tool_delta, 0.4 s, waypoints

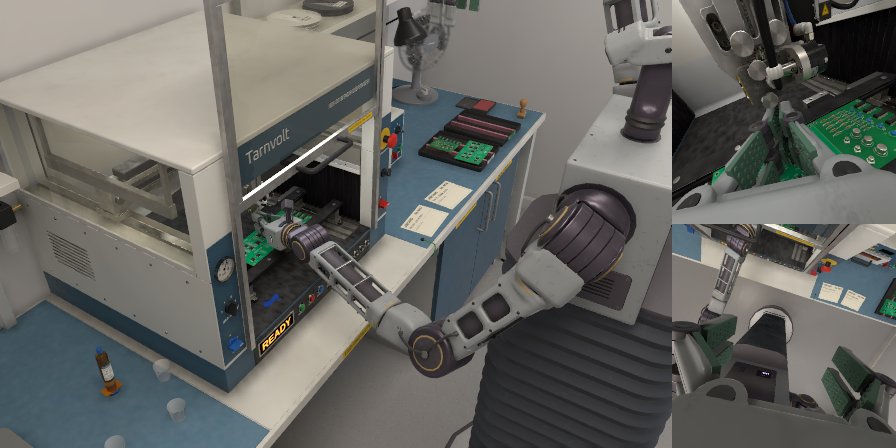R 242 376 1264, 0 100 0, 54 0 84, 112. L -204 924 1319, -61 25 75, 77 -1 63, 2. Camera 1117, 0 58 82, 100 1 0

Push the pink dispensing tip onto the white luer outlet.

R500500500 L507500499500501500498
